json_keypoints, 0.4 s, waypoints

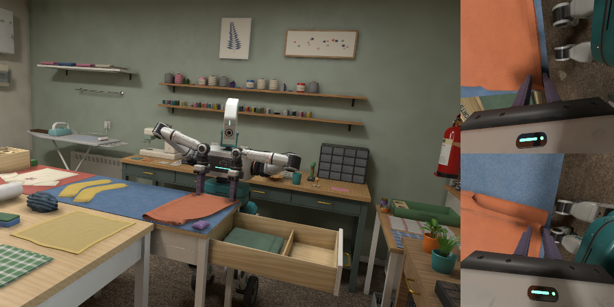R 306 -73 162, 9 0 -100, -100 0 -9, 29. L 306 130 162, 9 0 -100, -100 0 -9, 29. Base. Camera 1968 670 724, -93 -32 -17, -34 94 8
{"right": {"points": [295.1, -73.8, 281.1, 330.9, -73.2, 164.0, 282.0, -73.2, 159.3]}, "left": {"points": [294.7, 130.3, 281.2, 281.0, 130.4, 159.5, 330.0, 130.5, 163.9]}, "base": [0.0, 0.0, 0.000]}

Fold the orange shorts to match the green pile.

{"right": {"points": [296.0, -73.7, 278.5, 328.2, -73.0, 161.9, 297.3, -73.1, 157.5]}, "left": {"points": [295.5, 129.9, 278.5, 296.4, 130.5, 157.5, 327.3, 130.6, 161.8]}, "base": [0.0, 0.0, -0.001]}
